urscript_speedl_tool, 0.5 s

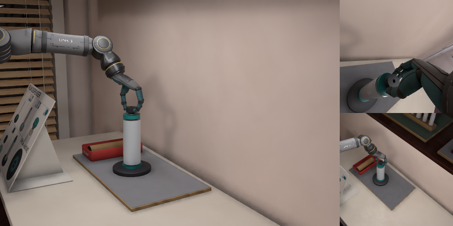R -121 254 1191, -1 100 1, 89 2 -45, 29, tips 12 17 104, 19 59 105, 3 58 105. Base. Camera 1241, 0 22 98, 100 -1 0

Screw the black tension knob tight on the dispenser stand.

speedl(in_tool([0.000, 0.001, 0.003, 0.02, 0.00, -1.46]), a=5)
rq_move(136)
set_thumb([-0.002, -0.026, 0.002])
set_index([0.001, 0.023, 0.002])
set_middle([-0.001, 0.016, 0.001])
set_base([0.000, 0.000, 0.000])
